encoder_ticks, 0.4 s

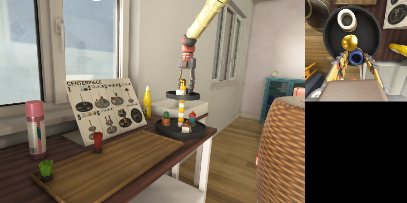R joints 35 40 22 63 0 55 -125, 624 -421 236, 0 0 -100, 100 0 0, 56. Torso joints 328. Base. Camera 198 611 361, 53 -83 -19, -84 -54 4
2452,2499,2303,2761,2050,2677,622,56,328,0,0,2048

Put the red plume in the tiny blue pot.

2452,2498,2303,2762,2050,2676,622,55,328,0,0,2048
